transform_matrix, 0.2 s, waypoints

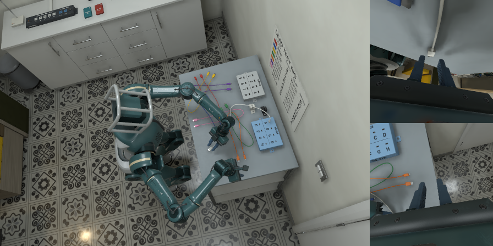R 521 -358 169, 43 0 -90, -1 -100 -1, 25. L 408 -138 34, -58 -29 -76, 43 -90 1, 29. Base. Camera 402 -697 1699, -6 41 -91, 97 -20 -16
right matrix: 0.902 -0.006 0.433 0.521 -0.009 -1.000 0.005 -0.358 0.433 -0.008 -0.902 0.169; gripper: 0.025
left matrix: 0.691 0.431 -0.580 0.408 0.322 -0.902 -0.287 -0.138 -0.647 0.012 -0.763 0.034; gripper: 0.029
base: 0.000 0.000 0.000

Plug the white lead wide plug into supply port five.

right matrix: 0.895 -0.007 0.446 0.521 -0.011 -1.000 0.007 -0.358 0.446 -0.011 -0.895 0.169
left matrix: 0.680 0.463 -0.569 0.409 0.346 -0.887 -0.307 -0.135 -0.647 0.012 -0.763 0.016
